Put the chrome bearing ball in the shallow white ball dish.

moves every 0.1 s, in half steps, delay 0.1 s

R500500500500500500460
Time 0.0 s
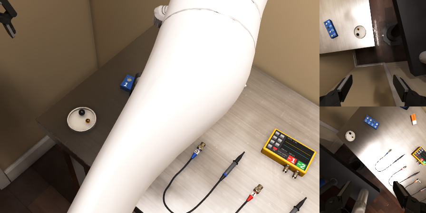C557 R512625326493600506599507511085e498552245 L422647378513599499425509434086e354551327

R500506509503500501460
R498514525510498502460
R499524542514494502500
R497532556521492503500
R495542566527492505460
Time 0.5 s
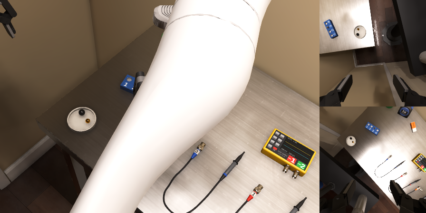C557 R512629333491599514599507515067e498552246 L422647378513599499425509434086e354551327

R496544572529492506460
R495548577531492506500
R498550578531492506500
R495552577531490506500
R495556575531490506500
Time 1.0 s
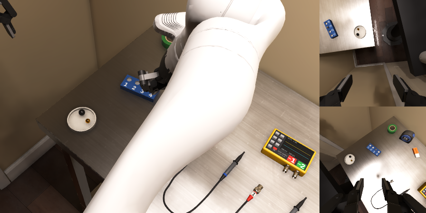C557 R510642354483591538597507525035e500552249 L422647378513599499425509434086e354551327

R495556571531492506500e536510525
R498556567531492506500e558514526
R496554559529492506500e573520526
R496550550525494506500e586524525
R498548543524494504500e600534523
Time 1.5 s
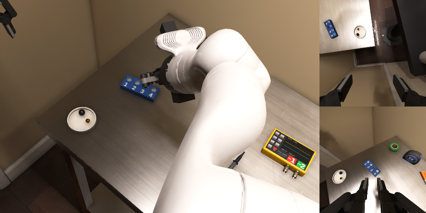C557 R509658372475577558594504535020e513556258 L422647378513599499425509434086e354551327

R498548538521494503500e613544521
R498550534520494504500e624558521
R497546528520494504500e625568518
R497540517515496504500
R498524510512498503500
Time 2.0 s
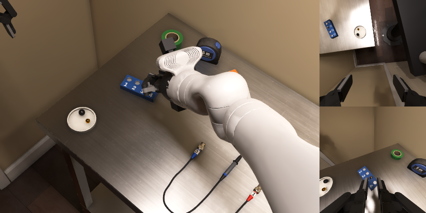C557 R508672382468564570591500541020e547573265 L422647378513599499425509434086e354551327

hold
hold
R497500499
hold
hold
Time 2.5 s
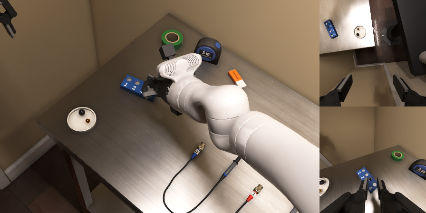C557 R508674382468562572591500541020e554577265 L422647378513599499425509434086e354551327

hold
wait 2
R495510509
R488522517
R480536524
R478540530
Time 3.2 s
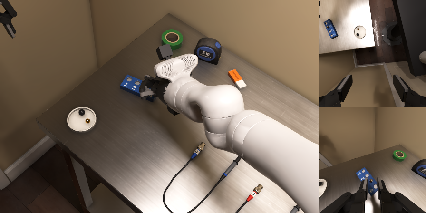C557 R506677385468562572591500541020e555579268 L422647378513599499425509434086e354551327

R480540524
R488534517
R494528511
R494522507
R499516503
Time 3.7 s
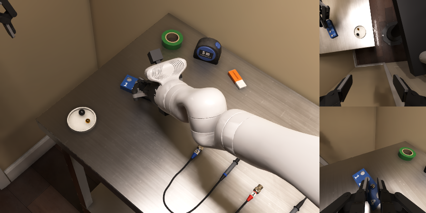C557 R502687390468562572591500541020e560589278 L422647378513599499425509434086e354551327

R500514500
R499510498
R500508500
R500506500
hold
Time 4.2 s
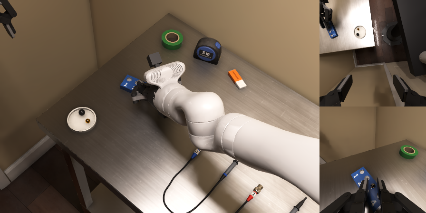C557 R502689390467561572591500541020e563593280 L422647378513599499425509434086e354551327

hold
R502506499500500500490
hold
R502506499498500501489
hold
hold
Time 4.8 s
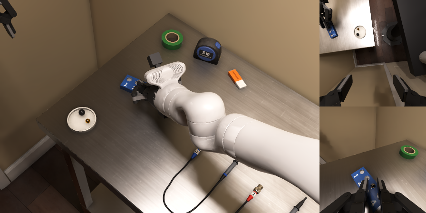C557 R502689390467561572591500542020e563594279 L422647378513599499425509434086e354551327

R499506498
R500506500500500500497
hold
R500506500498500501497
hold
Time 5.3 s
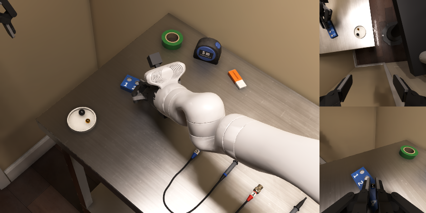C557 R502689390467561572591500541010e563594279 L422647378513599499425509434086e354551327

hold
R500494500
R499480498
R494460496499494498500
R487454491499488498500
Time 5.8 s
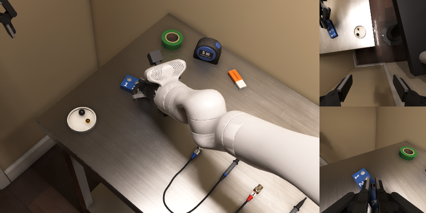C557 R502686390467562571591500542010e561591279 L422647378513599499425509434086e354551327

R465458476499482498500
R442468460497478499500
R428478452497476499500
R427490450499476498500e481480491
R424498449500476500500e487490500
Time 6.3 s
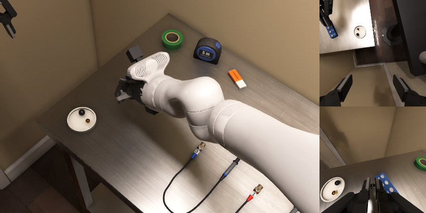C557 R488677380455563563581500558010e551579274 L422647378513599499425509434086e354551327

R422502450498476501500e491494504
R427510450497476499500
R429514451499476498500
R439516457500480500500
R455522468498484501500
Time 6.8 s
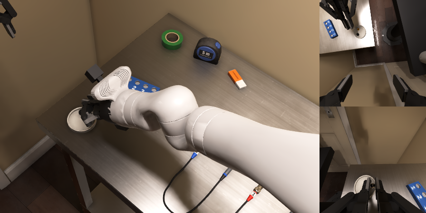C557 R466680366442564550565499576010e549579276 L422647378513599499425509434086e354551327

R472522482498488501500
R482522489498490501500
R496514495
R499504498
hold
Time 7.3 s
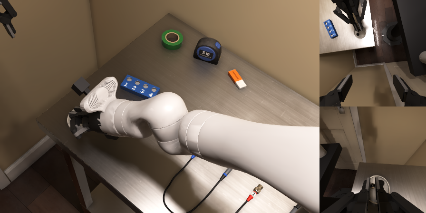C557 R462684363438564545559500581010e550582280 L422647378513599499425509434086e354551327

hold
R498512501
R498526501
R497528499
R500522500
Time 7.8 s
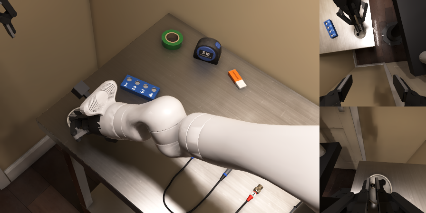C557 R461688363438564545559501581010e552585282 L422647378513599499425509434086e354551327

R499516498
R500512500
hold
R500502500
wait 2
R500502500499500498508
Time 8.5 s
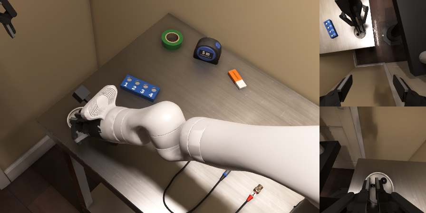C557 R461691363438564545559500581010e555589285 L422647378513599499425509434086e354551327

hold
hold
hold
hold
hold
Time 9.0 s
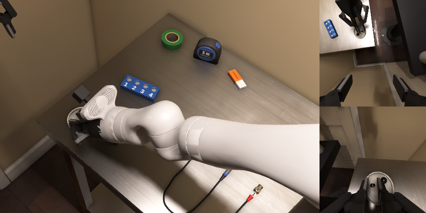C557 R461691363439565545559500581019e554588285 L422647378513599499425509434086e354551327

R500494500
R500482500
R500470500
R500464500
R501472502
R501486502
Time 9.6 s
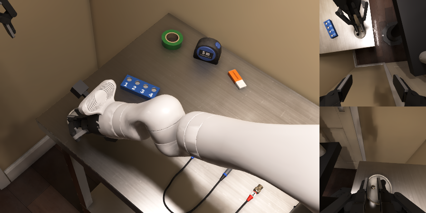C557 R461684362439565545559500580019e549581280 L422647378513599499425509434086e354551327

hold
hold
hold
R502484499500500500540
R503466497500500500540
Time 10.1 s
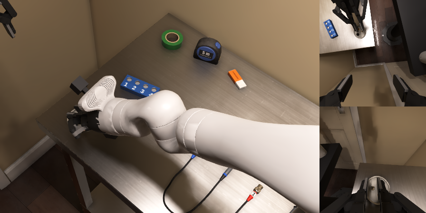C557 R461683362439565545559500581019e549581280 L422647378513599499425509434086e354551327

R508448494500500500540
R515442489500500500540e468452449
R519442489500500500540e469456446
R518450487501500502540e476466452
R518462487501500502540e484476459
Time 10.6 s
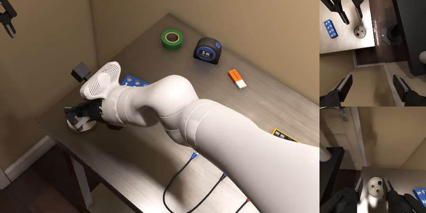C557 R465669360439565545560500580051e541570268 L422647378513599499425509434086e354551327

R515474489500498500527e491486471
R508486494
hold
hold
hold
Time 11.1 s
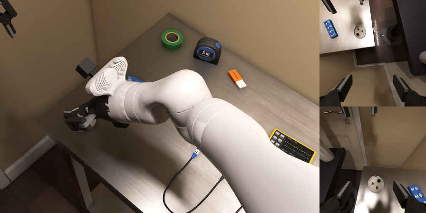C557 R467664358439565545559500581085e538566262 L422647378513599499425509434086e354551327

hold
hold
hold
hold
hold
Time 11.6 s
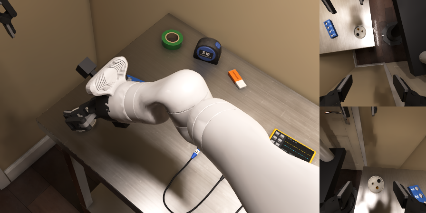C557 R467664358439565545559500581085e539566262 L422647378513599499425509434086e354551327

hold
hold
hold
hold
hold
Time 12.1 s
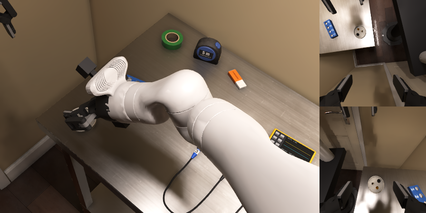C557 R467664358439565545559500581085e539566262 L422647378513599499425509434086e354551327

done
